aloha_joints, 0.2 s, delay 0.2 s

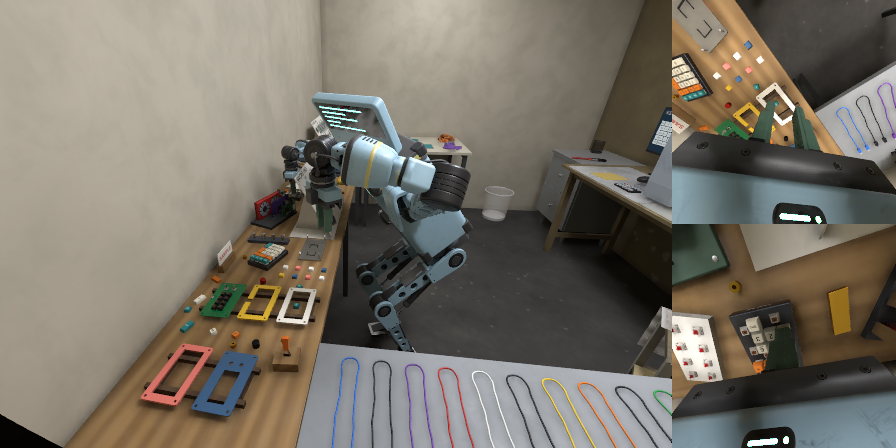R joints 134 77 -92 112 -86 95 -123, 461 -422 49, -1 0 -100, 38 93 -1, 0. L joints 19 121 41 104 124 -100 53, 434 383 251, -1 0 -100, -34 94 0, 26. Torso joints 242. Base. Camera 560 1126 645, -19 -87 -46, -98 21 -1
[0.333, 2.115, 0.710, 1.823, 2.173, -1.750, 0.933, 0.23, 2.345, 1.351, -1.602, 1.953, -1.508, 1.657, -2.149, 0.00, 0.242, 0.000, 0.000, 0.000]

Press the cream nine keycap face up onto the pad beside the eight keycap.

[0.333, 2.115, 0.710, 1.823, 2.173, -1.750, 0.933, 0.23, 2.347, 1.351, -1.598, 1.952, -1.505, 1.662, -2.149, 0.00, 0.242, 0.000, 0.000, 0.000]
